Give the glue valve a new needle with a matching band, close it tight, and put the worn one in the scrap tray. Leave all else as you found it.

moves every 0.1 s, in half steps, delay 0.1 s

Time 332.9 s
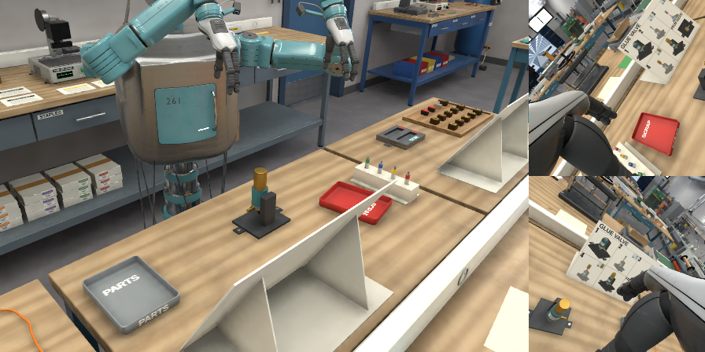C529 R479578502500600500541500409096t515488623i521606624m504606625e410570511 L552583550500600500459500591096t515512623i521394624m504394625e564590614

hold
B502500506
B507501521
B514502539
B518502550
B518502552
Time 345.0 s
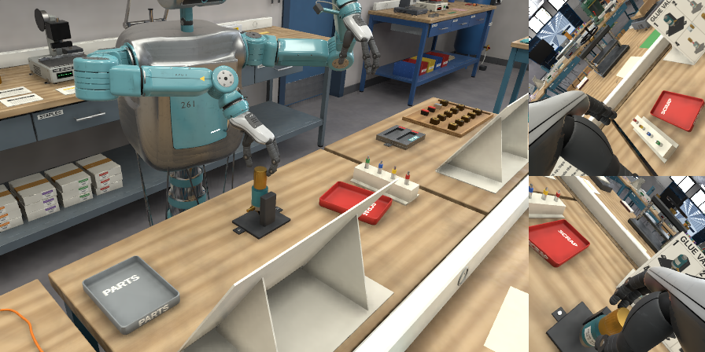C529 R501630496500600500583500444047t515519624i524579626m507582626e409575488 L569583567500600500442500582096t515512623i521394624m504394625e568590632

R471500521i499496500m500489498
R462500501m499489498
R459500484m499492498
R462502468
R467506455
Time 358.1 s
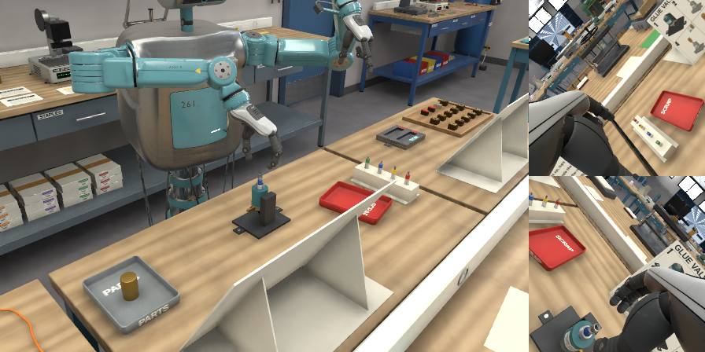C529 R502623488500600500586500450048t515515624i524578625m506578625e408572489 L569583568500600500442500582072t515512623i515395624m506457574e567589632

R500504500500498500500
hold
hold
hold
hold
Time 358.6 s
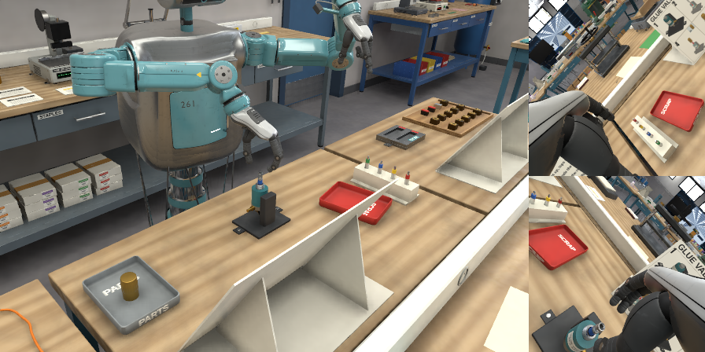C529 R502624489500600500587500450048t515515624i524578625m506578625e408573488 L568583567500600500442500582072t515512623i515395624m506457574e567590632

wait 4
R501510498t500502500i500499500m500498500
R501520498t500508500i500493500m500492500
R498526499t500512500i500488500m500489500
R498526499t501505499i500498500m500498499
R500524500t501500500i500500501m500498500
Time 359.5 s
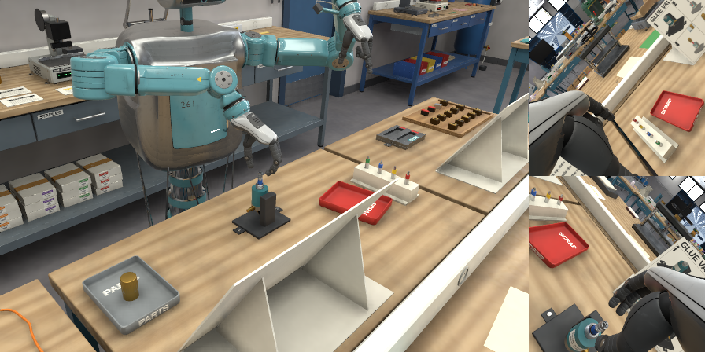C529 R502628489500600500587500450035t515522624i524572625m506571626e408575488 L568583567500600500442500582072t515512623i515395624m506457574e567590632

R500520500t500503500i500497500m500497500
R500512500t500502500i500495500
Rt500504500i500495500
Rt500504499i500497499m500498499
Rt501511498i499494499m500495498
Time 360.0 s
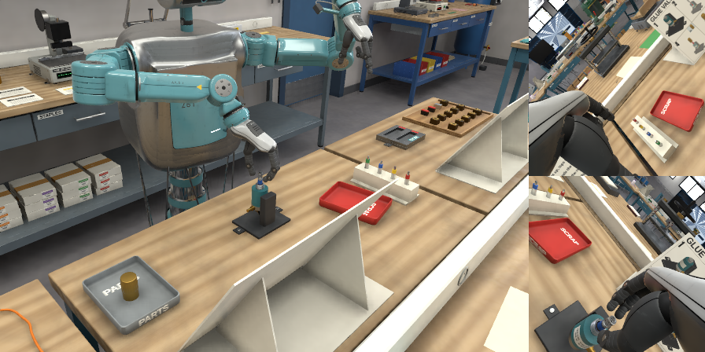C529 R501632488500600500587500450026t515526624i524567625m506567625e408577488 L568583567500600500442500582072t515512623i515395624m506457574e567590632

Rt500499500i500499500m500499500
Rt500504499i500497499m500497499
Rt499495501i501503500m500503501
Ri500502501
Ri500503501
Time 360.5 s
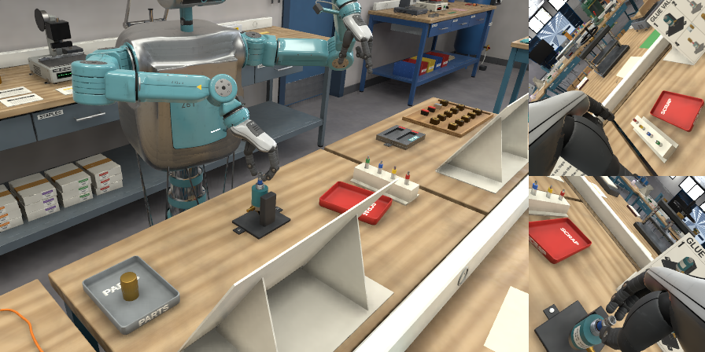C529 R501632488500600500587500450020t515530623i524564624m506565624e408577488 L568583567500600500442500582072t515512623i515395624m506457574e567590632

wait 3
Rt500501500i500498500m500498500 Lt500498501i500508502
Rt500504500i500495500m500496500 Lt500493502i500513502
Rm500496500 Lt500488501i500516501
Rt500504500i500495500m500496500 Lt500488501i500512500
Rt500503500i500495500m500496500 Lt500490500i500510500
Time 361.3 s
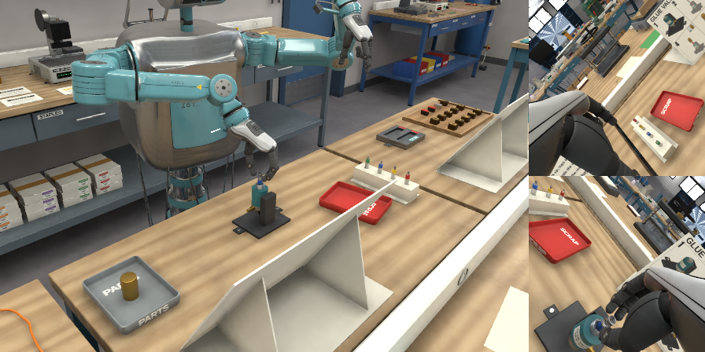C529 R501632488500600500587500450018t515530624i524562625m506563625e408577488 L568583567500600500442500582060t515507624i515407626m506457574e567590632

Rt500503500i500495500m500496500 Li500512500
Rt500503500i500495500m500495500 Lt500496498i500512500
Rt500503500i500495500m500495500 Lt500492499i500511500
Rt500503500i500495500m500495500 Lt500489500i500505500
Rt500504500i500495499m500495500 Lt500488500i500505500
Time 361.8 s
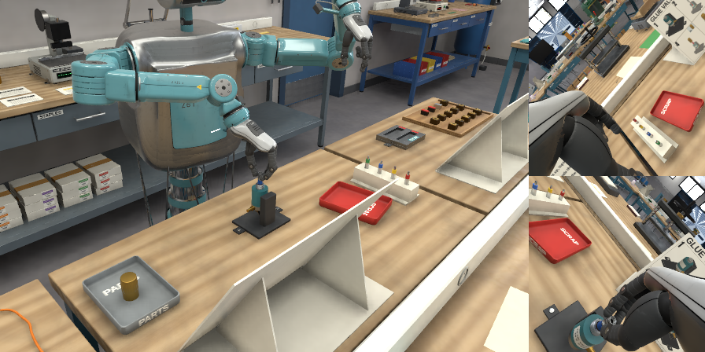C529 R501632488500600500587500450007t515534624i524556626m506557625e408577488 L568583567500600500442500582038t515494624i515425626m506457574e567590632

Rt500499500i500500499m500495500 Lt500489500
Rt500503499i499498499m500499499 Lt500490500
Rt501505498i499497499 Lt500499500i500505499m500500499
Lt500501500i500501500m500499500
R500498500t500505499 L499500498t500500499
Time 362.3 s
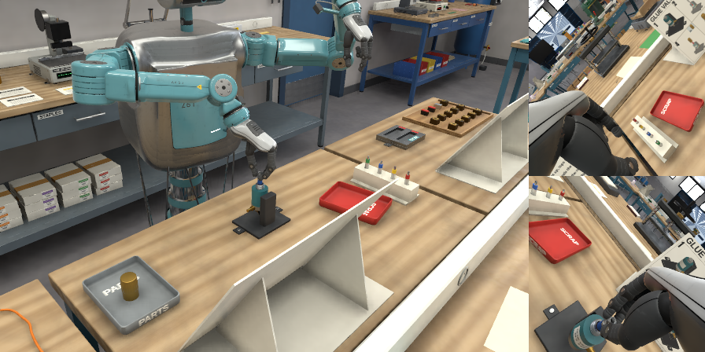C529 R502632488500600500587500450004t515534624i524554625m506554625e408577488 L568583567500600500442500582020t515479624i515430625m506457574e567590632

R500482500m500498499 L488506486500504500500t500495499i500503499m500500499e501498498
R498464499 L474516469500506500500t500498500i500499500m500500501e500496492
R493454494 L457526450500512500500i500501500m500501500e500486487
R486454483500496500500 L439534430500516500500t500498500i500502500m500500498e500482479
R464466460500490500500 L429540416500518500500t500499500i500499500m499500500e500484465
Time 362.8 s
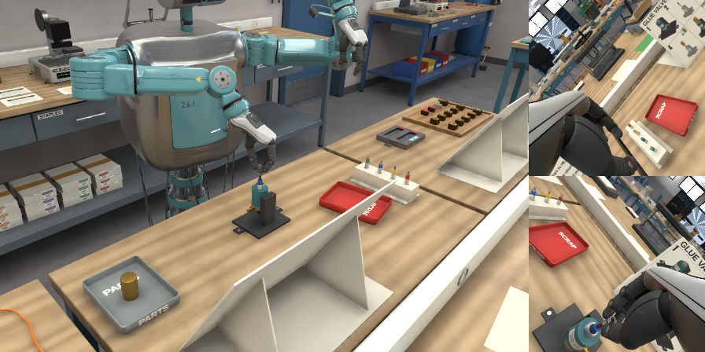C529 R501624488500600500587500451004t515535624i524553626m506554625e406573488 L562587559500600500448500585019t515478624i516431625m506457574e567587629

R443478433500486500500 L425544409499520502500m500500501e498494445
R426486413500482500500 L422546406499522502500
R416486402500478500500e422516496 L422546406498522499500
R413486399500476500500e429516500 L423546408498520499500
R413486399500476500500t501505499e441516503 L423546408498520501500
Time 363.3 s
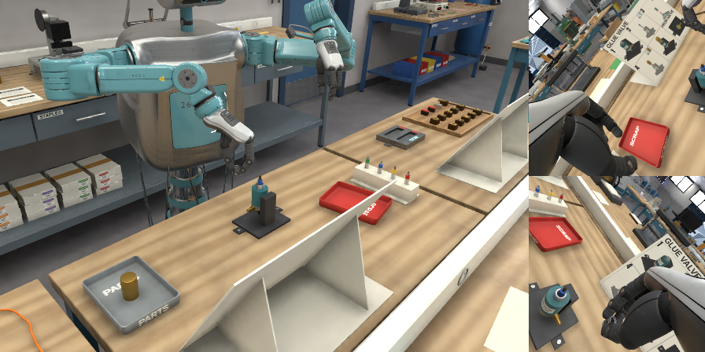C529 R486619470500600500593500463004t515535624i524553626m506554625e391576486 L543598538500600501463499593018t515477624i516430625m506457574e566588614

R417488407500478500500e460514503 L423544408498520501500
R425488415500480500500 L423544408498520499500
R444492435500484500500 L423546408500520500500
R463496456498488501500 L423546408500522500500
R482496478498494501500 L425546409498522499500
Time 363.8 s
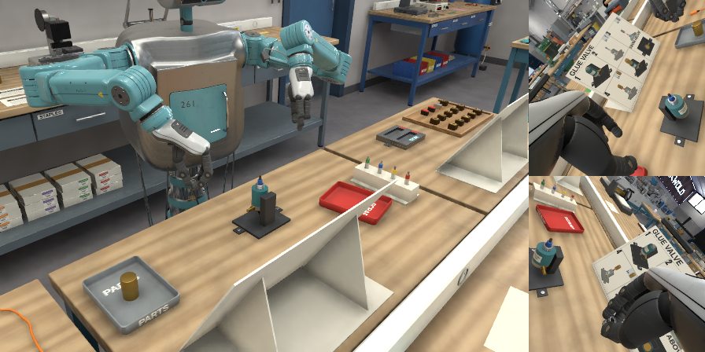C529 R465616447501600501598499481004t515535624i524553626m506554625e381579487 L523610514500600501480499598019t515477624i516430625m506457575e556592591

R493498494 L425546409498520499500
L431546417498518501500
L440544428498516501500
L464542454498510499500
L485538481498504499500
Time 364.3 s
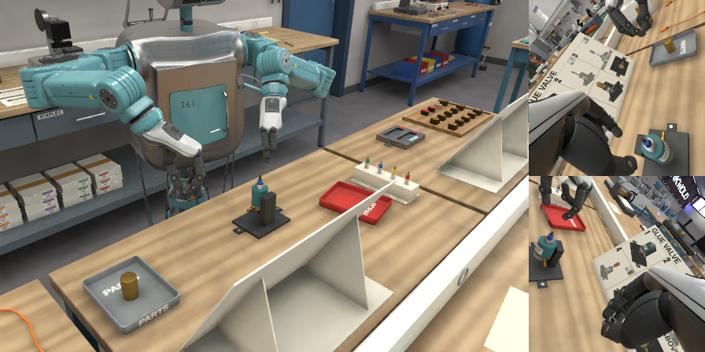C529 R463616444500600500599500483004t515535624i524553626m506554625e382580487 L503623490500600501499499600019t515477624i516430625m506457575e539598572

L497524495
hold
hold
L502500501
hold
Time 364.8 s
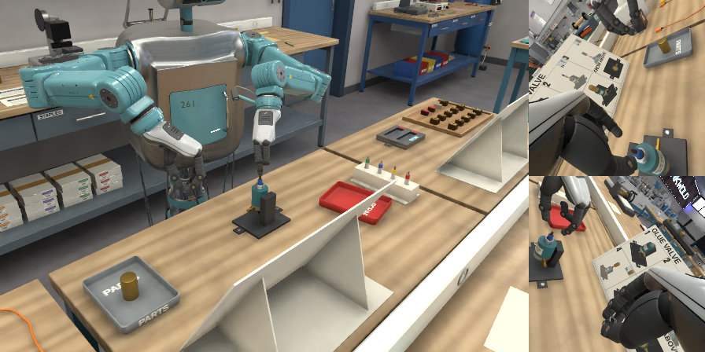C529 R463615444500600500599500483004t515535624i524553626m506554625e382580487 L502627488500600500500500600019t515477624i516430625m506457575e539600572

hold
L500512500t500497500i500503500e503500503
L500524500m500500499
L502530501t500499500i500501500m500499500
L502530501t500499500i500501500
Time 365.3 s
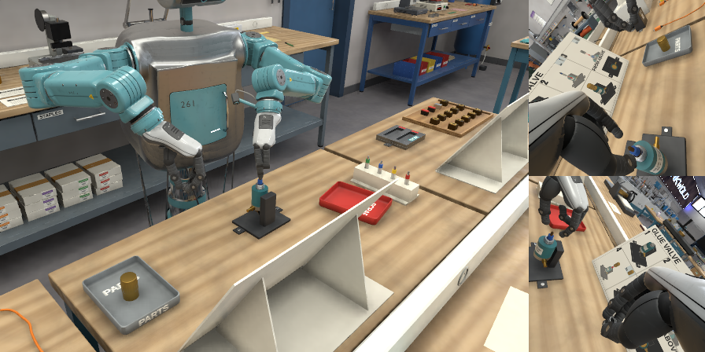C529 R463615444500600500599500483004t515535624i524553626m506554625e382580487 L502630489500600500500500600015t515475624i516432625m506457574e539600573

L500528500t500497499i500504499m500500498
L500524500t500501500i499500500m499500500
Lt500497500i500503500m500500499
L502504501i500502500m500500497
Lt500497500
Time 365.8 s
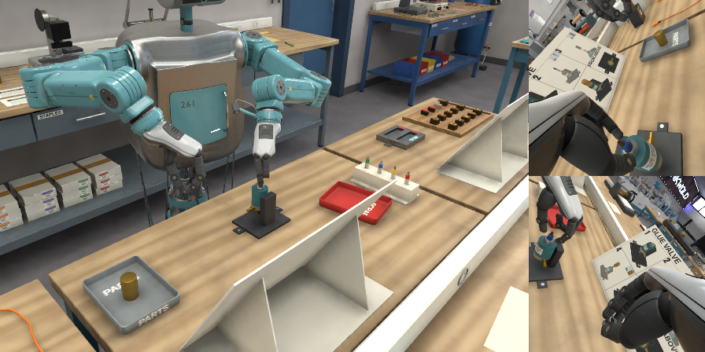C529 R463616444500600500599500483004t515535624i524553626m506554625e382580487 L502636489500600500500500600013t515473624i515434625m506456573e539604574

Lt500501500i500498500m500500502
Lt500499500i500501500
Lt500497501i500503501
Li500503500
Lt500496500i500504500
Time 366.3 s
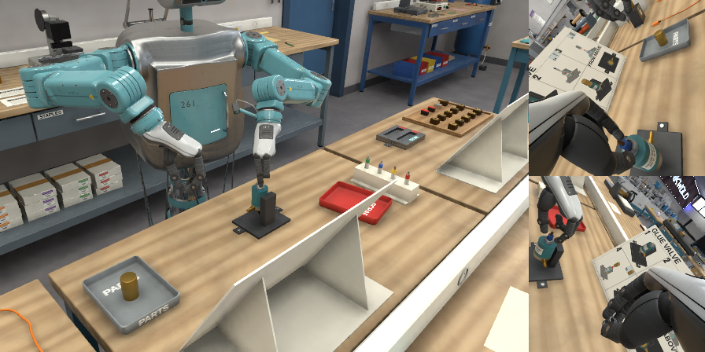C529 R463615444500600500599500483004t515535624i524553626m506554625e382580487 L502636489500600500500500600009t516471624i516437626m506456574e540604574

Lt499495500i500506500
Lt499495500i500504500
Lt499495500i500505500
Lt500499500i500502500
Lt501496498i501506498m500500499
Lt501492497i501509497m500500497
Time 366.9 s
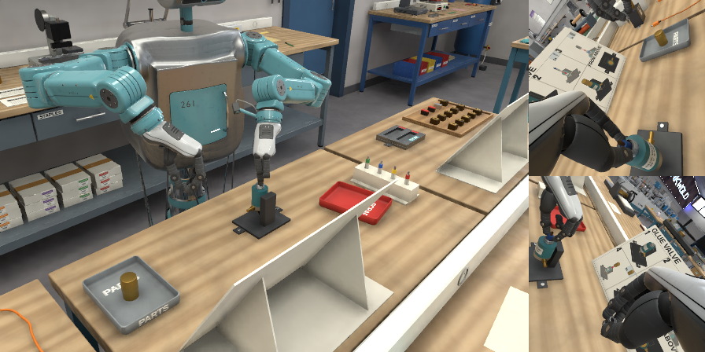C529 R463615444500600500599500483004t515535624i524553626m506554625e382580487 L502636489500600500500500600002t515466625i516442626m506456574e540604574

L500496500
L500478500t501491497i502509497m500500497
L498456499t501492498m500500497
L498438499m500500497
L500430500t501492498i501509497m500500497
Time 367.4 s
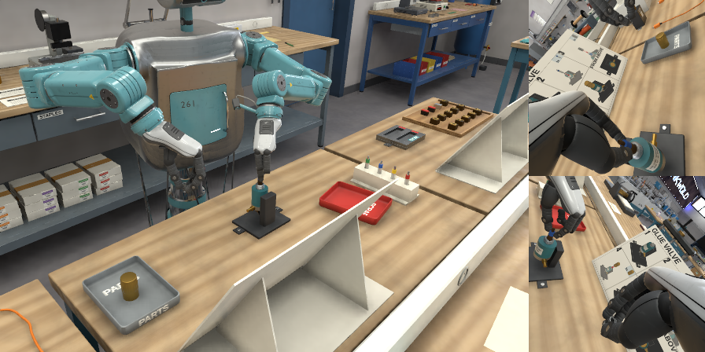C529 R463616444500600500599500483004t515535624i524553626m506554625e382580487 L502631488500600500500500600000t515465624i516443626m506456571e539602573

L504428501m500500497
L512434503499496502500m500500497
L538456513492474512500m500500497
L568482524483448522500e551514546
R502500501 L588500532477434527500m500500497e560530564
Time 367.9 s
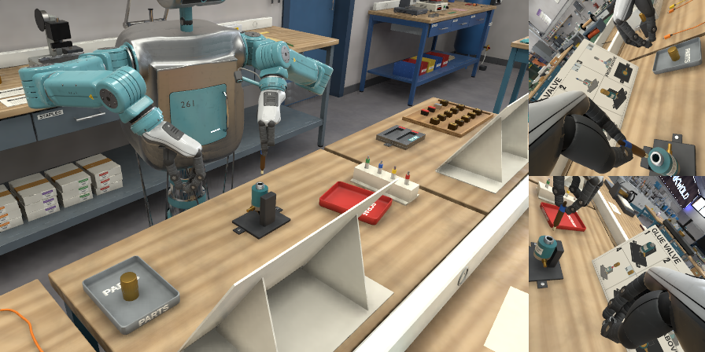C529 R463616444501600500599499483004t515535624i524553626m506554625e382580487 L505615490497600498492502600000t515465624i516443625m507456566e541594573

L594508534477428529500
L592510536479428529500
L592514536479428529500
L592516536478428531500
L590518535479428529500
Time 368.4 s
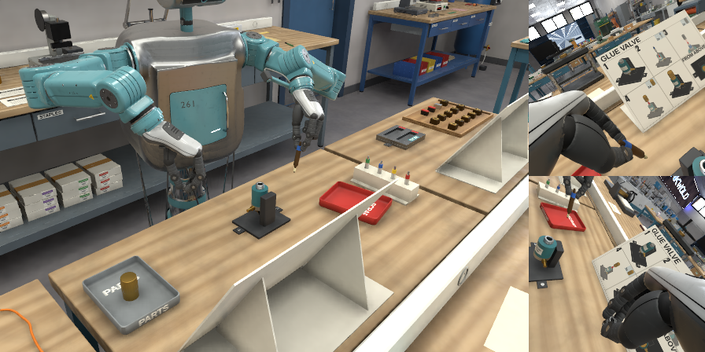C529 R463615444501600500599499483004t515535624i524553626m506554625e382580487 L529616497481593470433510573000t515465624i516443625m507456563e554604589

L584524533479432527500
L581534530481440523500e510532543
L585556529489462516500
L588572528496486505500
L582582526
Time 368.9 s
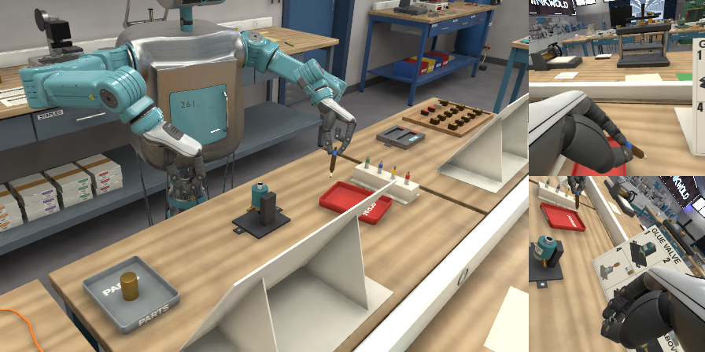C529 R463615444501600500599499483004t515535624i524553626m506554625e382580487 L552624505485582445404500526000t515465624i516443625m507456563e557613602

L572578524
L551562517
L534540512
L517520507
hold
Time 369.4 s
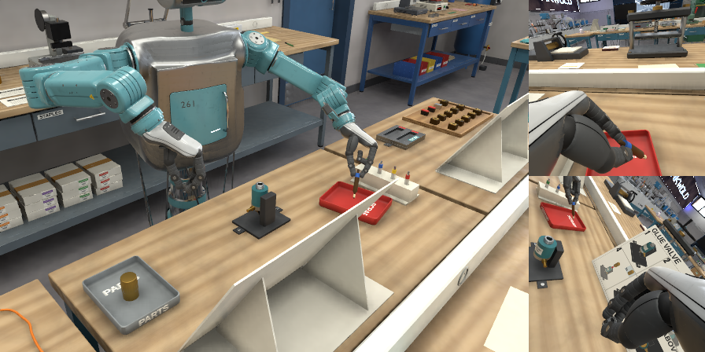C529 R463616444500600500599500483004t515535624i524553626m506554625e382580487 L569642510485582445403500526000t515465624i516443625m507456563e559619615

hold
hold
L498518499e501502502
L498538499e498508506
L501546502
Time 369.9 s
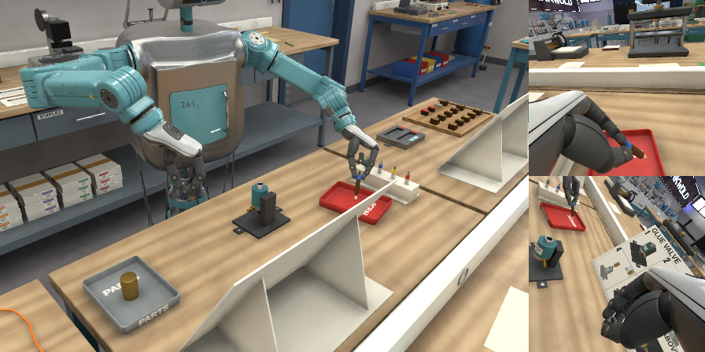C529 R463616444500600500599500483004t515535624i524553626m506554625e382580487 L569644511485582444403500526000t515465624i516443625m507456563e559620615

L502542507
L504536516
L506534523
L505534525
L504536520
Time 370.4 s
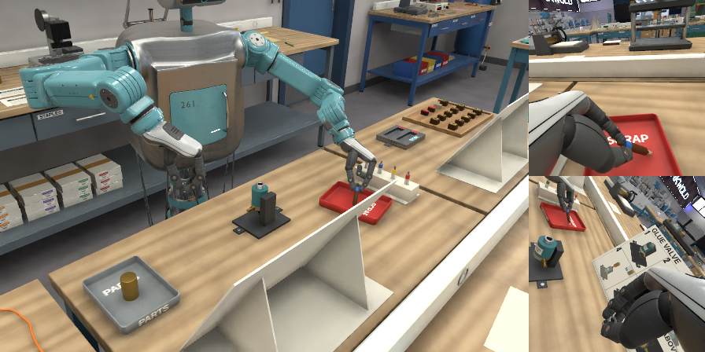C529 R463615444500600500599499483004t515535624i524553626m506554625e382580487 L570654514485582444403500526000t515465624i516443625m507456563e558623620

L504534516t501493498i501506498m500499500
L503532511t501496499i501503499m500500501
L503520505m500500503
Li500503499
Lt500496499m500500503
